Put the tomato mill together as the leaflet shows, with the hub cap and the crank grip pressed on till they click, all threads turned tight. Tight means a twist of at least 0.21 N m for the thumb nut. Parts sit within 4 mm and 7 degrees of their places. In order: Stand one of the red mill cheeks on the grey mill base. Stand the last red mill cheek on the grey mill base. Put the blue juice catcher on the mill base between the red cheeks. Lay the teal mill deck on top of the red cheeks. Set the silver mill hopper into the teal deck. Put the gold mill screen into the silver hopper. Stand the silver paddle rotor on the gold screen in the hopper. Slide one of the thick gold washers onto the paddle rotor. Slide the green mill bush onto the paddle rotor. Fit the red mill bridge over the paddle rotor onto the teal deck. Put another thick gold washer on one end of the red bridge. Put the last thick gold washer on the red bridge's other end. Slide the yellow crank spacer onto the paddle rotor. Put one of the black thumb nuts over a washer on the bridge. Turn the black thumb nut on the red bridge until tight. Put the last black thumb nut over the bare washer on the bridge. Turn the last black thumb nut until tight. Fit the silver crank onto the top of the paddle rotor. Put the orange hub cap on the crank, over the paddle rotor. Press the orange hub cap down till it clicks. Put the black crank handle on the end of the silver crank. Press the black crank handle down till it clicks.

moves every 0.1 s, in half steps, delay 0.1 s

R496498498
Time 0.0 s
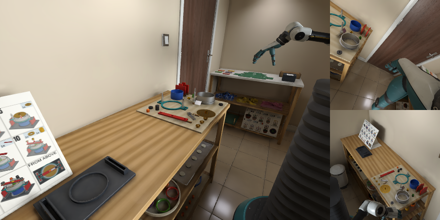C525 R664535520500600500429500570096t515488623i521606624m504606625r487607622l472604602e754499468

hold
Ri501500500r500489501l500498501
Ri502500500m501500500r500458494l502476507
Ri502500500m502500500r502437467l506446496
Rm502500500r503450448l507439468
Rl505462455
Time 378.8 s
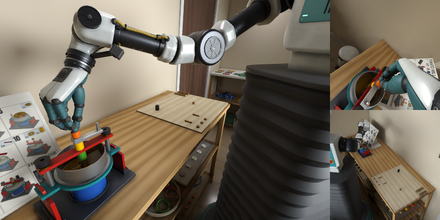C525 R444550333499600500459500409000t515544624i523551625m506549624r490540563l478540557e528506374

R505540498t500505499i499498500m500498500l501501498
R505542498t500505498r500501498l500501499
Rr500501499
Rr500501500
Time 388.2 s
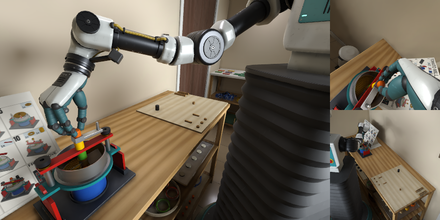C525 R443552332500600500459500409011t515527624i524553626m507554625r490542556l478542551e528506374

Rt501516496i498491497m499493496r500501500
Rt501512497i498494498m499494497
R504498500t500504499i499498499m500498499
R504500500t500499500i500501500m500501500r500499500
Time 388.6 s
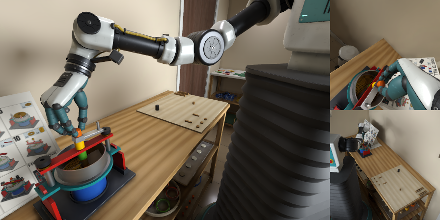C525 R443552333500600500459500409012t515527624i524554626m506554625r490543556l478542551e528506374

Rt500497500i500503500m501503500
Rt500495500i500505500m500505500
Rt500491500i501516499m500516500r500498503l500498504
R504492500t500496500i500515499r500499506l500499503
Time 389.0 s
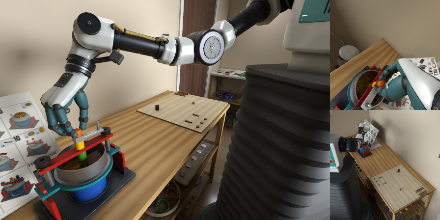C525 R443553333500600500459500409021t515523624i524558626m507559625r490542556l478542551e528506374

R505470504t500502500i499509500m500508500r500499505l501498506
R504448515500506500500t500501500i499506500m500505500l501500503
R505452550500518500500r500500502l500500503
R509472585500530500500r500500502l500500502
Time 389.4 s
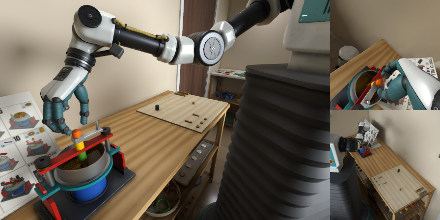C525 R444546335500600500456500410036t515521624i524572626m507572626r490540562l479540557e529509376

R511488607500536500500r500500502
R510494609500538500500r500500502
R509496606500538500500r500500502l501500501
R509498606501538498500r500500502
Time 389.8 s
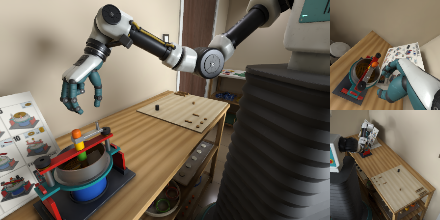C525 R445544360500600500432500426039t514520624i524574625m507574626r490540565l478540559e534521388

R509498604501536498500
R511498605502536501500l500499501
R515502607502538501500
R518506606500538500500
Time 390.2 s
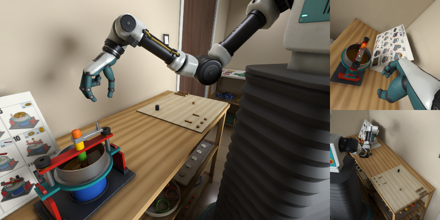C525 R447545379500600500417500444039t514520624i524574625m507574626r490540566l479539560e539528403

R520510605500538500500
R525514604500536500500
R530518602501534498500
R533522599500534500500
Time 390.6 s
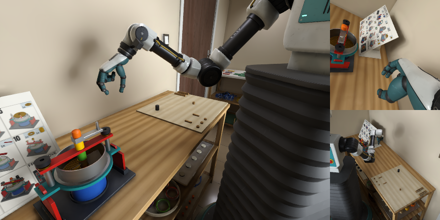C525 R452548402500600500405500468039t514520624i524574625m507574626r490540566l479539560e547532421

R535526596502534501500
R539530597502534501500
R542532594500534500500
R544534591500532500500
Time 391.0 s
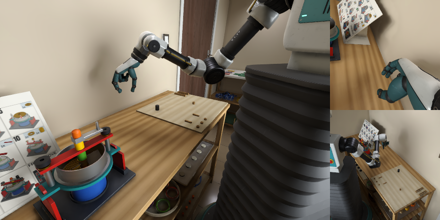C525 R459554422500600500400500493039t514520624i524574625m507574626r490540566l479539560e559532440

R546538590500532500500
R547540588500532500500
R548542586500530500500
R548542586503530499500
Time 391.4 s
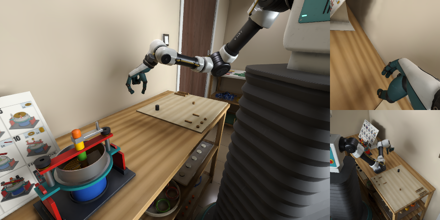C525 R468563441500600499401500516039t514520624i524574625m507574626r490540566l479539560e572525459

R549540584503530499500
R548542586500532500500
R548542586500530500500
R548544586500530500500
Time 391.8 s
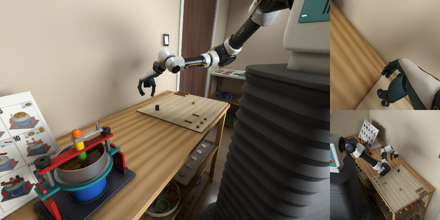C525 R480573462500600500408501539039t514520624i524574625m507574626r490540566l479539560e581514472

R545542578500528500500
R538544569500526500500
R527544549500518500500
R515544526500510500500
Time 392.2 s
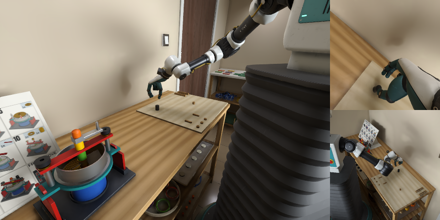C525 R487582475500600499416501554039t514520624i524574625m507574626r490540566l479539560e585509475

R505526509
R503508499
hold
hold
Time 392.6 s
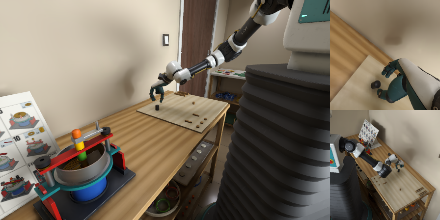C525 R489587478500600499417501556039t514520624i524574625m507574626r490540566l479539560e586513473

hold
hold
R497498497
hold
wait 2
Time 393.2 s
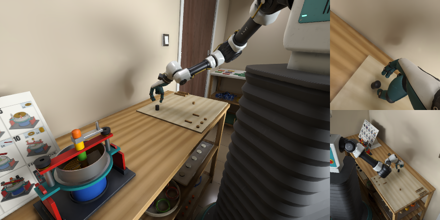C525 R488587477500600499417501556039t514520624i524574625m507574626r490540566l479539560e586514472

R500516500503502499500
R500534500
R501538498
R501530498502500501500
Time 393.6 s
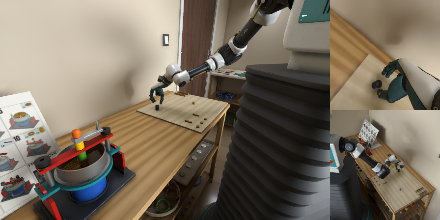C525 R488593478501600500418501557039t514520624i524574625m507574626r490540566l479539560e586520467

R501524498
R502520496t501505500i500495500m500494500
R499510497
R499504497t500505500i500495500m500494500
